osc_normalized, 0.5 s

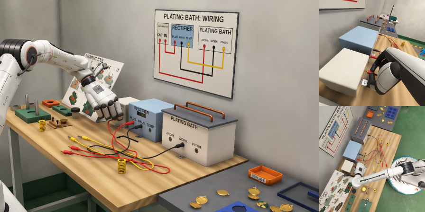R 692 244 837, 38 -2 -93, -7 -100 0, 0, tips 23 52 155, 26 78 157, 9 64 89, -14 62 79, -31 60 72. Base. Camera -134 -1063 1323, 61 75 -26, 78 -63 2

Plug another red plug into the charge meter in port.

[0.003, -0.004, -0.003, 0.000, 0.000, 0.000, 1.00, -0.034, -0.162, 0.087, -0.037, 0.158, 0.108, 0.000, 0.000, 0.000, 0.000, 0.000, 0.000, 0.000, 0.000, 0.000, 0.000, 0.000, 0.000]
